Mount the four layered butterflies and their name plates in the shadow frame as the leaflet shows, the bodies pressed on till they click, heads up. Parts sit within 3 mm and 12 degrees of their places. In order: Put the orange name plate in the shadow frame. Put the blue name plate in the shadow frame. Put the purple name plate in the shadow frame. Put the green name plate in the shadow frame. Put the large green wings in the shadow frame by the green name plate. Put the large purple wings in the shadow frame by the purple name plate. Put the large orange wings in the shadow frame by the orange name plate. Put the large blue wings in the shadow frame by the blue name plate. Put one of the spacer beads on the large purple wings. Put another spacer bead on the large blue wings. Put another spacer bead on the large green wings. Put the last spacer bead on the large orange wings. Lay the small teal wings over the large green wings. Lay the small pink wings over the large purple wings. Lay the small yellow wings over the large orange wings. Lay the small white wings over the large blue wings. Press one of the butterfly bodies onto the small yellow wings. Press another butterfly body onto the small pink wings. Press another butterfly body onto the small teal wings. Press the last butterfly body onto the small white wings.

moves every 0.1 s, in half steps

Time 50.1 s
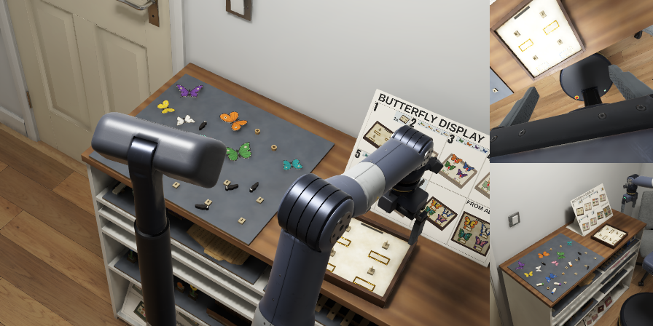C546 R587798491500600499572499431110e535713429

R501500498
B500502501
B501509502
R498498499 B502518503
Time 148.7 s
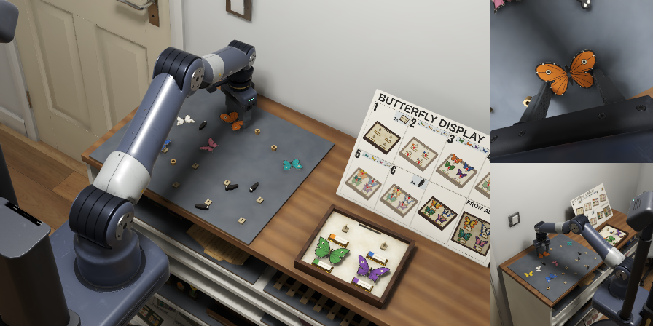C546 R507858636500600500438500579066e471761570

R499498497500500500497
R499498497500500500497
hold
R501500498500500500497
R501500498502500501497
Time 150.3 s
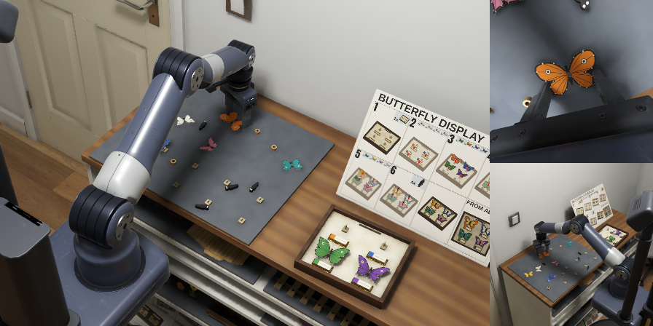C546 R507858636500600500438500579065e471761570

R501490498
R501476496500502500497
R507456488501504498497
R515444474501510498497
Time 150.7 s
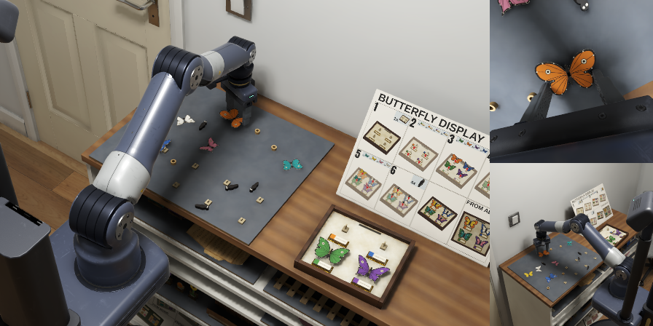C546 R508854635500600500439501580065e470758568

R530444452502526501500
R542454431501544503497
R550468421499558502500
R552480417498566499500
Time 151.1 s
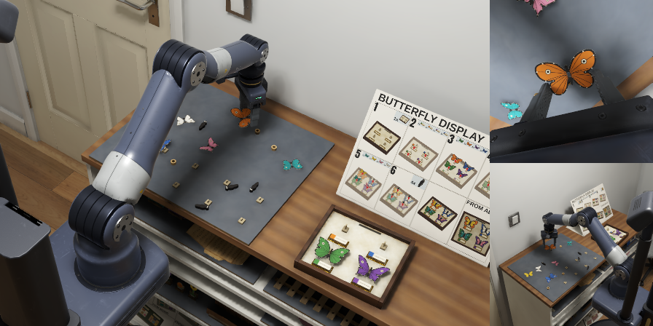C546 R516844622500600501467499594065e473747558

R553488415500568500500
R553492415500568500500
R553496413499568502500
R553498413500568500500
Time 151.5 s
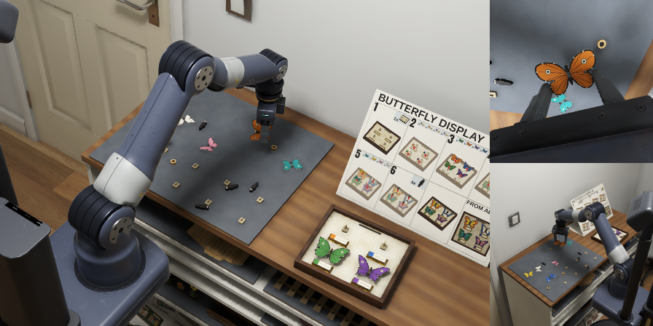C546 R527842604500600501519499598065e478741548

R553500415500568500500
R553498415500568500500
R553498415499566502500
R553498415499566502500
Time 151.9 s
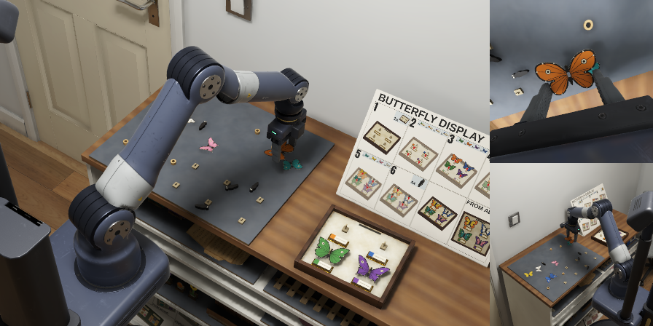C546 R538842587500600501560499580065e483738539

R553500415500568500500
R553498415500568500500
R553498415500568500500
R553498415499568502500
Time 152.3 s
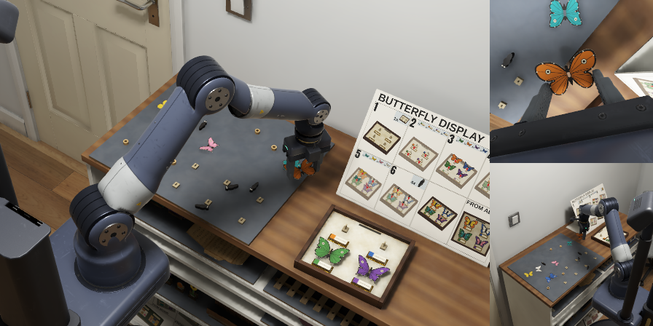C546 R551842566500600501594500533065e489737530

R553498415499568502500
R553500415500568500500
R550502416498566499500
R552502417500566500500
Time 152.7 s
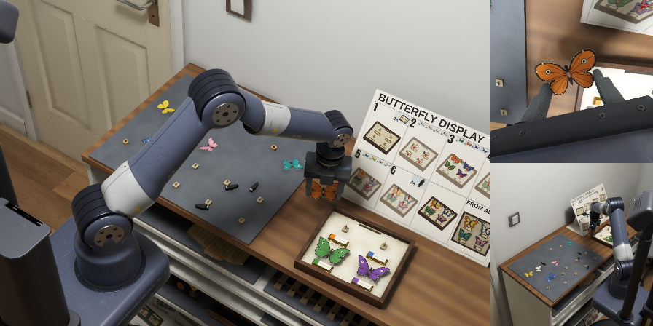C546 R562842548500600501598500482065e495739522

R550508423500556500500
R543516429500540500500
R532520446500524500500
R519522467500510500500
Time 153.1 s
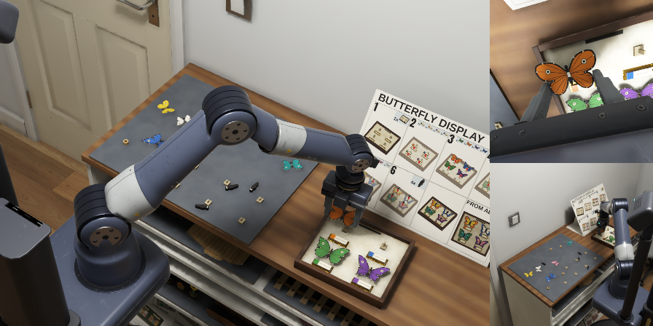C546 R572846533500600502587501451065e501743515

R508520486
R502514494
R500506500498500499497
R497500501498500499497
